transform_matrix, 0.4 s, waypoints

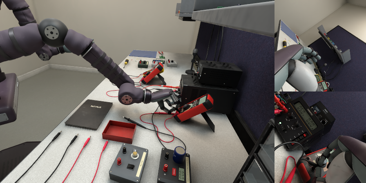R 806 -555 815, 51 -56 -66, 72 -14 68, 0, tips 18 31 121, 17 52 123, 7 37 65, -9 36 58, -23 36 52. L 594 60 1030, 61 -78 12, -78 -62 -6, 114, tips 15 24 137, 21 -109 141, 4 -109 141, -13 -110 136, -28 -111 118. Camera 324 -910 1206, 51 72 -47, 83 -56 3
right matrix: 0.468 0.724 0.507 0.806 0.818 -0.137 -0.559 -0.555 -0.335 0.676 -0.656 0.815; gripper: 0.000; thumb: 0.018 0.031 0.121; index: 0.017 0.052 0.123; middle: 0.007 0.037 0.065; ring: -0.009 0.036 0.058; little: -0.023 0.036 0.052
left matrix: -0.123 -0.782 0.611 0.594 0.058 -0.621 -0.782 0.060 0.991 -0.061 0.122 1.030; gripper: 0.114; thumb: 0.015 0.024 0.137; index: 0.021 -0.109 0.141; middle: 0.004 -0.109 0.141; ring: -0.013 -0.110 0.136; little: -0.028 -0.111 0.118

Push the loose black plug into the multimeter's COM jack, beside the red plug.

right matrix: 0.536 0.771 0.344 0.806 0.710 -0.192 -0.677 -0.556 -0.456 0.607 -0.651 0.816; thumb: 0.020 0.052 0.110; index: 0.021 0.031 0.109; middle: 0.007 0.036 0.066; little: -0.023 0.035 0.052
left matrix: -0.124 -0.782 0.611 0.594 0.059 -0.621 -0.782 0.060 0.990 -0.061 0.124 1.030
